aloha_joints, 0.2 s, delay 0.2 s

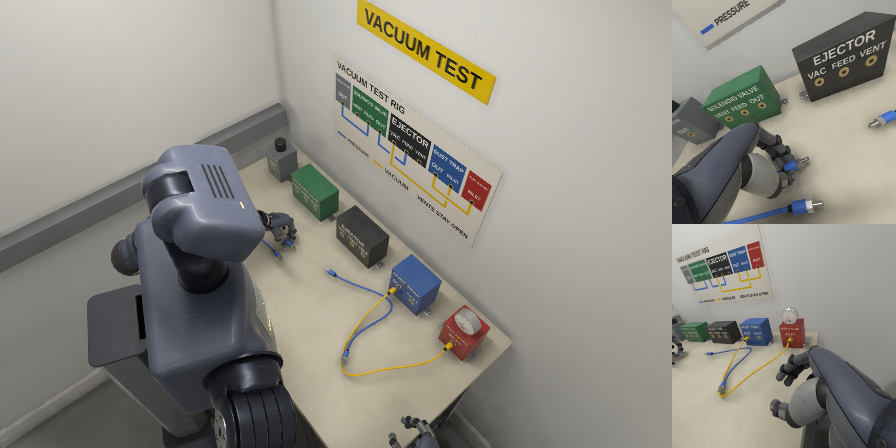R joints -22 31 13 108 94 -67 -22, 350 -231 133, -18 72 -67, 93 35 13, 26, tips 15 26 125, 24 67 125, 6 68 125, -10 40 66, -21 39 60. L joints -46 16 27 118 25 -42 26, 261 429 30, 10 -15 -98, -82 -57 0, 7, tips 15 -35 124, 24 -57 126, 6 -56 125, -10 -42 56, -22 -42 51. Torso joints 871. Base. Camera 117 -436 1246, 20 57 -79, 95 -33 1
[-0.796, 0.272, 0.470, 2.064, 0.429, -0.742, 0.445, 0.07, 0.015, -0.035, 0.124, 0.024, -0.057, 0.126, 0.006, -0.056, 0.125, -0.010, -0.042, 0.056, -0.022, -0.042, 0.051, -0.382, 0.545, 0.226, 1.885, 1.636, -1.164, -0.376, 0.27, 0.015, 0.026, 0.125, 0.024, 0.067, 0.125, 0.006, 0.068, 0.125, -0.010, 0.040, 0.066, -0.021, 0.039, 0.060, 0.871, 0.000, 0.000, 0.000]

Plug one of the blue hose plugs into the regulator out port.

[-0.751, 0.209, 0.618, 2.212, 0.354, -1.036, 0.624, 0.00, 0.017, -0.059, 0.115, 0.021, -0.044, 0.121, 0.005, -0.045, 0.120, -0.011, -0.043, 0.056, -0.021, -0.041, 0.052, -0.383, 0.545, 0.225, 1.887, 1.634, -1.162, -0.375, 0.27, 0.015, 0.026, 0.124, 0.024, 0.067, 0.125, 0.006, 0.067, 0.125, -0.010, 0.040, 0.066, -0.021, 0.039, 0.060, 0.871, 0.000, 0.000, -0.001]
